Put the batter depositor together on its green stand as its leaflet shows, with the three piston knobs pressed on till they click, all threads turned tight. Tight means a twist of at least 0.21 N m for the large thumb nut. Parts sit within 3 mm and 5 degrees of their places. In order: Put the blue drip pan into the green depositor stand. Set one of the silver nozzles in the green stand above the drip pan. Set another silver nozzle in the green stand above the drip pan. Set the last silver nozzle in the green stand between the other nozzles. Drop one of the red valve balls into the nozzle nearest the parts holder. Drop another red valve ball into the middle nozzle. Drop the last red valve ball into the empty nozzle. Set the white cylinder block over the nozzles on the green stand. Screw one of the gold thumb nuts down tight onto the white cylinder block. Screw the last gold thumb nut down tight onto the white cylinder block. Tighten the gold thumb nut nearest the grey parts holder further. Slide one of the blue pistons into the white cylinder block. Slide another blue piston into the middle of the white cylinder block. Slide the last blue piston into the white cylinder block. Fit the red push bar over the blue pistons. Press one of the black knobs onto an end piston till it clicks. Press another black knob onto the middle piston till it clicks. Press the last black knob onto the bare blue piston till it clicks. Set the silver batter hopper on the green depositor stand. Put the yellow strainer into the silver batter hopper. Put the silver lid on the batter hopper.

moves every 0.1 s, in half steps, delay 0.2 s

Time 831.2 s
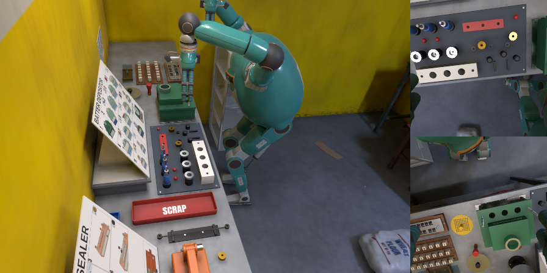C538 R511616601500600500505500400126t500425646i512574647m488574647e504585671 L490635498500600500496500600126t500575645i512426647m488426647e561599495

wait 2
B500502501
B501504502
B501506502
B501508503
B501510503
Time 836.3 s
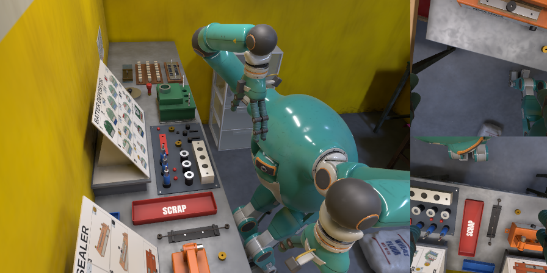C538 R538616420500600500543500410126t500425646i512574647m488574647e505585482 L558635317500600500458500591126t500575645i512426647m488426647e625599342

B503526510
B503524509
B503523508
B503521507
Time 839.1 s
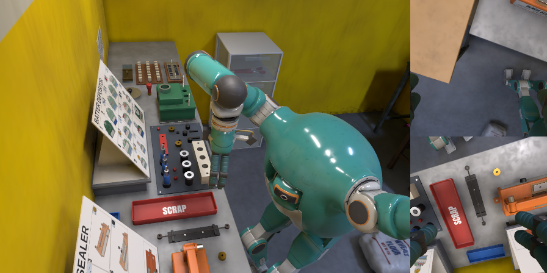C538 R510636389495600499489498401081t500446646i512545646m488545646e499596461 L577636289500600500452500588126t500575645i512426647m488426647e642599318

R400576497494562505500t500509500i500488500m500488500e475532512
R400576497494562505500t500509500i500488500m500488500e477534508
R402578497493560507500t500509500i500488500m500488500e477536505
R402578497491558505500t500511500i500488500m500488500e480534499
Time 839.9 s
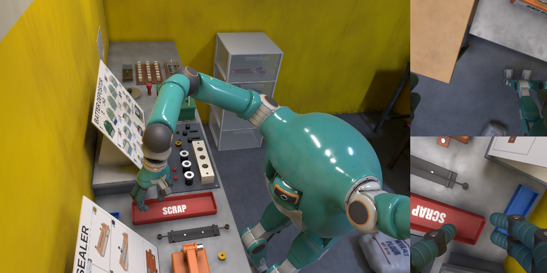C538 R466670387487599498416488447032t500470646i512518647m488518647e489612462 L577635289500600500452500588126t500575645i512426647m488426647e642599318

R428572498494536505500t500504499i500495499m500495499
R445562499496526504500t500512495i500489496m500489496
R459550500496520504500t500503499i500498499m500498499
R473542497496514501500t500511497i500494498m500494498e499516490
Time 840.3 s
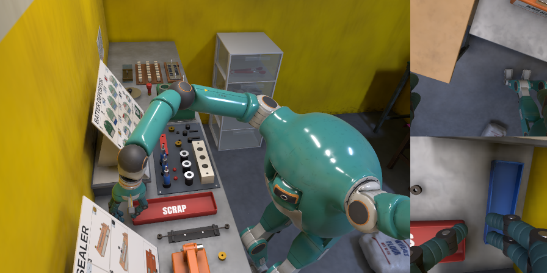C538 R450686386484599498405484473015t500481644i512513646m488513646e486622458 L577635289500600500452500588126t500575645i512426647m488426647e642599318

R483534499499510501500t500498502i500506502m500506502e499514493
R492518500499506501500t500498502e497512497
Re499504501
R500502500
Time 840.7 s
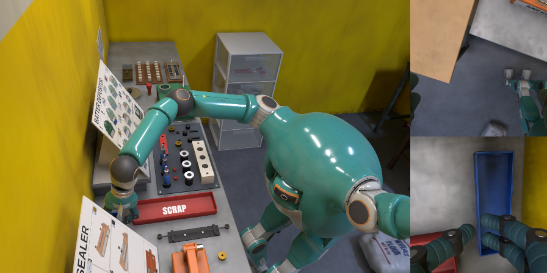C538 R446693386483599497403483482012t500485644i512513646m488513646e485626456 L577635289500600500452500587126t500575645i512426647m488426647e642599318

hold
R499504499
R493520495
R489538494
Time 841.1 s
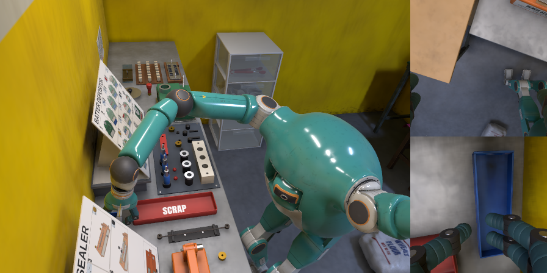C538 R446693386483598497403483482015t500483645i512516646m488516646e485626456 L577635289500600500452500588126t500575645i512426647m488426647e642599318

R492544494
R496540498
R500532500
R500524500
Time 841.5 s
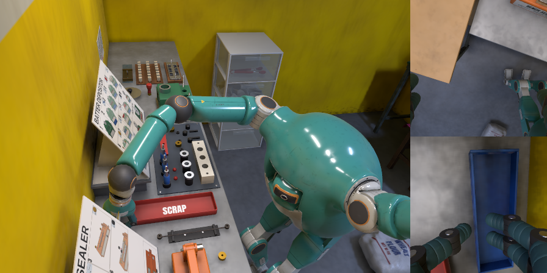C538 R444702385483599497403483482015t500483645i512516646m488516646e485631454 L577636289500600500452500588126t500575645i512426647m488426647e642599318

R500514500
hold
hold
hold
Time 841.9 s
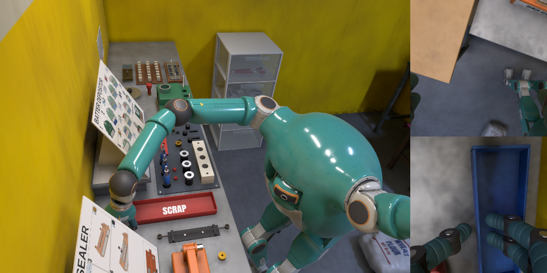C538 R444705385483599497403483482015t500483645i512516646m488516646e484633454 L577635289500600500452500588126t500575645i512426647m488426647e642599318

Rt500504500i500496500m500496500
hold
Rt500504500i500495500m500495500
Rt500504500i500495500m500495500
Rt500504500i500495500m500495500
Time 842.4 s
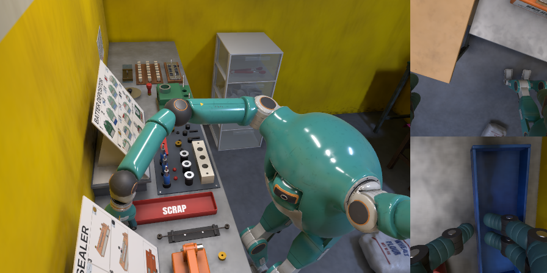C538 R444705385483599497403483482008t500487645i512512646m488512646e484633454 L577635289500600500452500588126t500575645i512426647m488426647e642599318

Rt500504500i500495500m500495500
Rt500504500i500495500m500495500
Rt500503499i500498499m500497499
Rt500511495i500492496m500492496
Rt500518490i500486493m500486493
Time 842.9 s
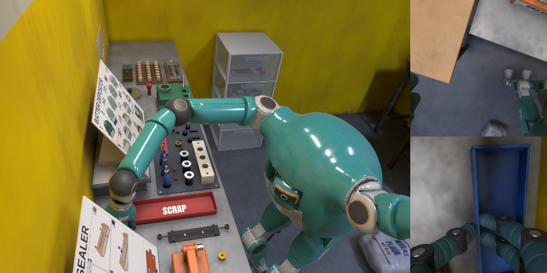C538 R444705385483599497403483482000t500491645i512507647m488507647e484633454 L577635289500600500452500588126t500575645i512426647m488426647e642599318

Rt500520489i500485492m500485492
Rt500520489i500484492m500484492
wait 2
R501484499
R504468502
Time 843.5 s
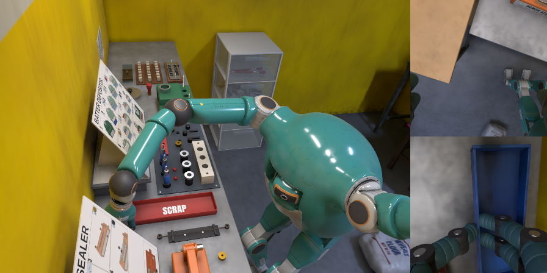C538 R444705385483599497403483482000t500492645i512507646m488507646e484633454 L577635289500600500452500588126t500575645i512426647m488426647e642599318

R514456506500498500500e502466514
R529454514501496501500
R549448523501494501500
R568442532501494499500
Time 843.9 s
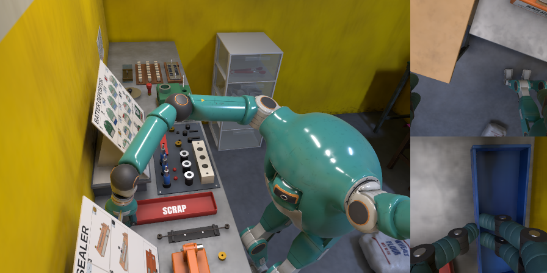C538 R447697386483598497404482480000t500492645i512507646m488507646e485627457 L577636289500600500452500588126t500575645i512426647m488426647e642599318

R582438539501492499500e506446560
R592438543501490499500e513440561
R599440545501488499500e515448560
R600440547503488500500e516456556
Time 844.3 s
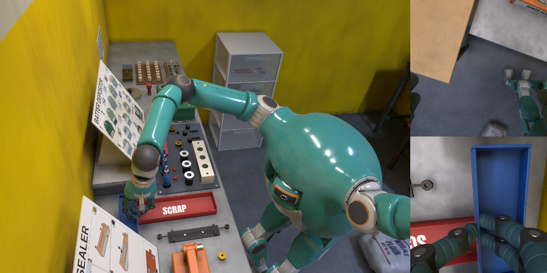C538 R464684395482598496405482474000t500492645i512507646m488507646e486615470 L577635289500600500452500588126t500575645i512426647m488426647e642599318

R600444547503490500500e519458550
R600448547503490497500
R596454545503490497500
R587464542501492499500
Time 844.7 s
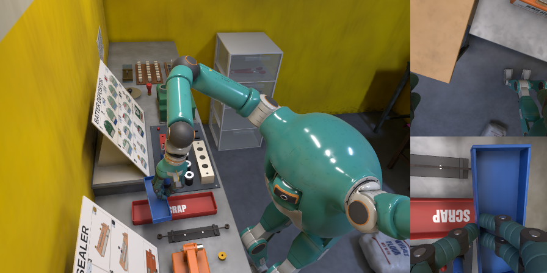C538 R486672405482598496408482466000t500492645i512507646m488507646e490606482 L577635289500600500452500588126t500575645i512426647m488426647e642599318

R574480533501494499500
R556496525e511484512
R531502513501498499500
hold
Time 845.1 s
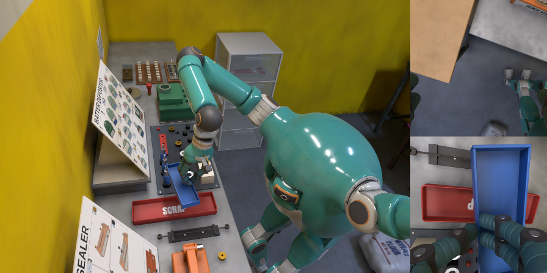C538 R501667413482598496409482462000t500492645i512507646m488507646e493602488 L577635289500600500452500588126t500575645i512426647m488426647e642599318

hold
hold
B500499497
B498497487
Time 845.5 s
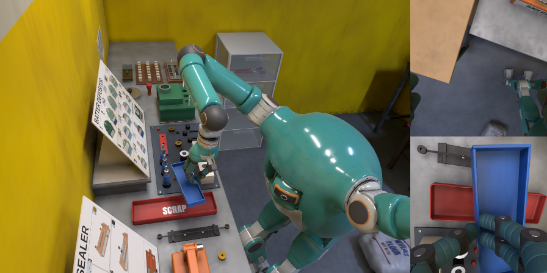C538 R503668414483598496409483461000t500492645i512507646m488507646e493601488 L577636289500600500452500588126t500575645i512426647m488426647e642599318

B496494474
B494490460
B493487449
B492485439
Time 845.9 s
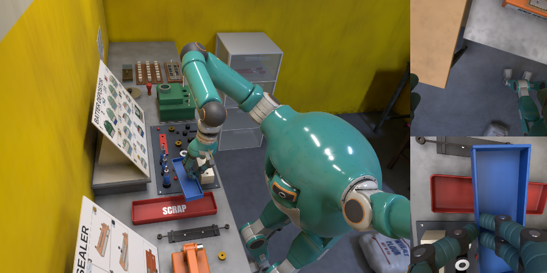C538 R501668424483598498407483468000t500492645i512507646m488507646e497601498 L567636294500600500458500591126t500575645i512426647m488426647e634599319

B490484432
B489484427
B489483426
B490483427
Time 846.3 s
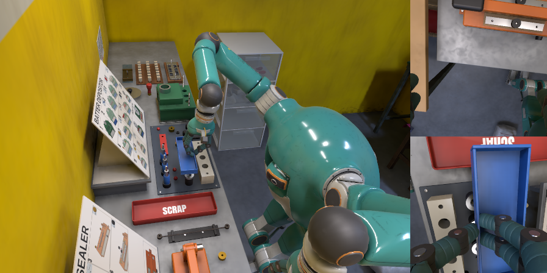C538 R501668453483598501402483487000t500492645i512507646m488507646e512601527 L539636314501600500477500597126t500575645i512426647m488426647e610599324

B490484431
B491486438
B493488447
B494490458
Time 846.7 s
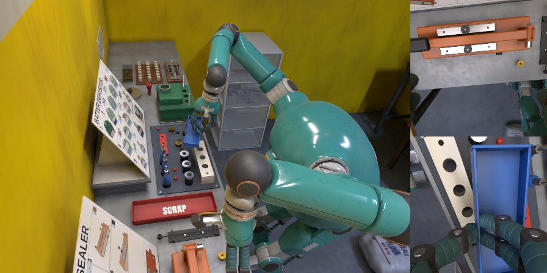C538 R508668484483598505402483508000t500492645i512507646m488507646e533601554 L516635339501600500498500600126t500575645i512426647m488426647e587599335

B496493470
B498496484
hold
hold
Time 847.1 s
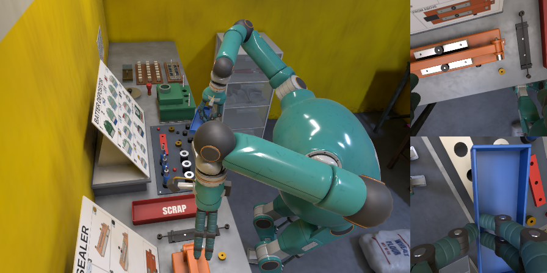C538 R513668497484598506403483517000t500492645i512507646m488507646e545601564 L507635352500600500507500600126t500575645i512426647m488426647e577599341

hold
hold
hold
R512488522500498503500
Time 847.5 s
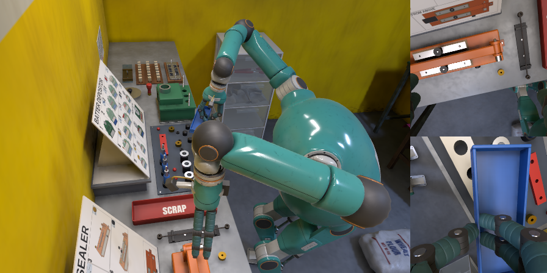C538 R513668496484598506403483517000t500492645i512507646m488507646e545601564 L507635352500600500507500600126t500575645i512426647m488426647e577599341

R523480549498494504500
R534490578497490506500
R537510599497488508500
R535524612498486510500
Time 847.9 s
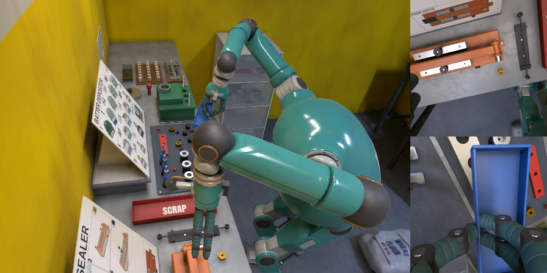C538 R517665506481598504403480513000t500492645i512507646m488507646e554604574 L507636352500600500507500600126t500575645i512426647m488426647e577599341

R529530617500486511500
R521536620498484513500
R513540621498482513500
R505544621499482514500
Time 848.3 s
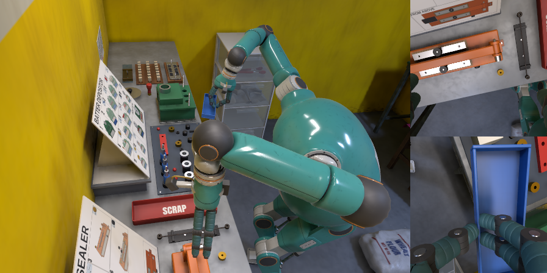C538 R522671531471596499404471503000t500492645i512507646m488507646e580618594 L507635352500600500507500600126t500575645i512426647m488426647e577599341

R498546619501484516500e627564514
R488550617501484516500
R480552611499484514500
R475552602502486511500
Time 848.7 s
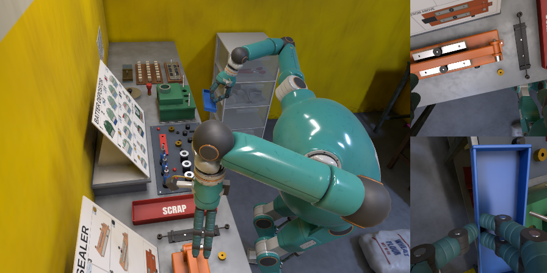C538 R521681557461592494408461491000t500492645i512507646m488507646e608632598 L507635352500600500507500600126t500575645i512426647m488426647e577599341

R471548587502488511500
R472544567502492509500
R474540548501494507500e491504502
R480534532
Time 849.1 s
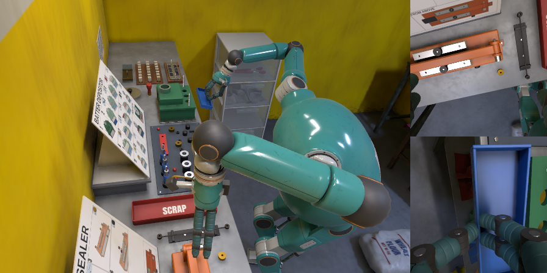C538 R515692576455589491413454484000t500492645i512507646m488507646e614633597 L507635352500600500507500600126t500575645i512426647m488426647e577599341

R488528519500498503500
R494518508501498501500
hold
hold
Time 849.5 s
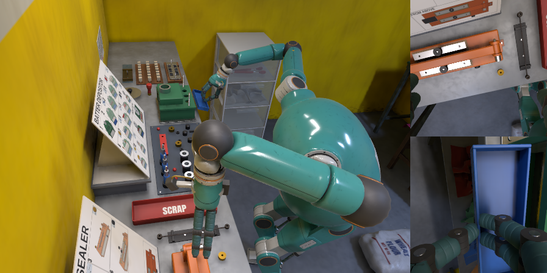C538 R511698581453588490414452481000t500492645i512507646m488507646e612633598 L507635352500600500507500600126t500575645i512426647m488426647e577599341

hold
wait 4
R489512497499500501500
R478524493
R469524493500500503500
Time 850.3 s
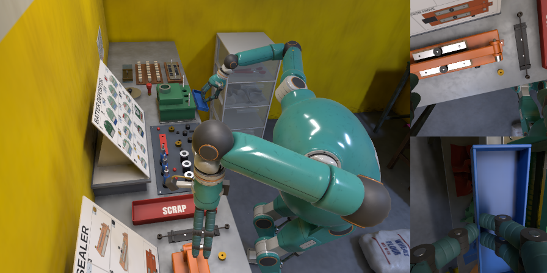C538 R511698581453587490415452481000t500492645i512507646m488507646e611633598 L507635352500600500507500600126t500575645i512426647m488426647e577599341

R466518493498500504500
R470512495
R476510495500498503500
R480508496
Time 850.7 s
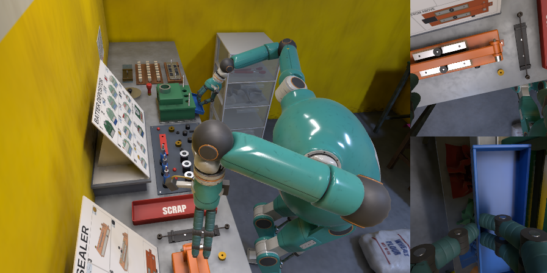C538 R504703579451586489415450482000t500492645i512507646m488507646e603631599 L507635352500600500507500600126t500575645i512426647m488426647e577599341

R486506497
R493504498
hold
hold
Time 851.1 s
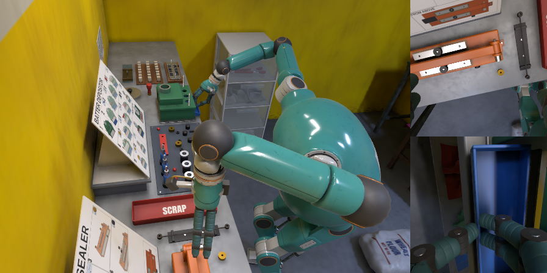C538 R500705578450586489416449481000t500492645i512507646m488507646e599629599 L507635352500600500507500600126t500575645i512426647m488426647e577599341

hold
Rt500510496i500492497m500492497
Rt500499500i500499500m500499500
Rt500499500i500501500m500501500
Rt500498500i500503500m500503500
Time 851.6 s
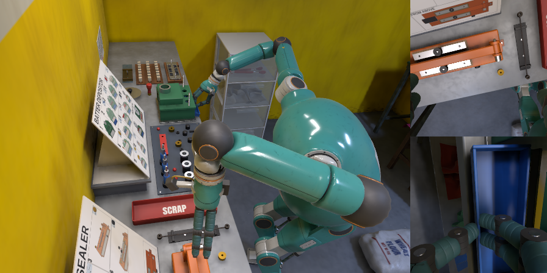C538 R500705578450586489416449481000t500492645i512507646m488507646e599629599 L507635352500600500507500600126t500575645i512426647m488426647e577599341

Rt500497499i500504499m500504499
Rt500494500i500506500m500506500
Ri500505500m500505500
hold
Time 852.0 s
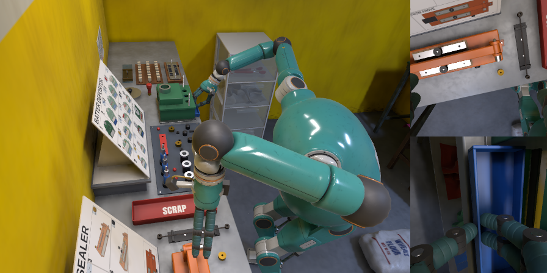C538 R500705578450586489416449481005t500489645i512510646m488511646e599629599 L507635352500600500507500600126t500575645i512426647m488426647e577599341

hold
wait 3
R500494500
R503484500
R508476500
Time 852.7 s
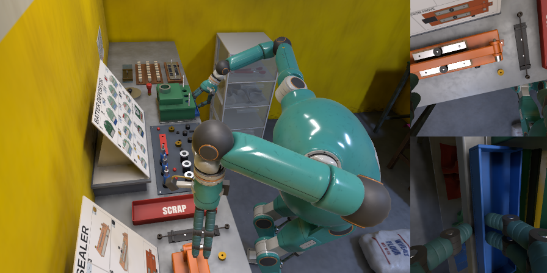C538 R500705578450586489416449481014t500484645i512515646m488515647e599630599 L507635352500600500507500600126t500575645i512426647m488426647e577599341

R513470502
R522476504e535518500
R535492509e544520498
R541508509500502503500
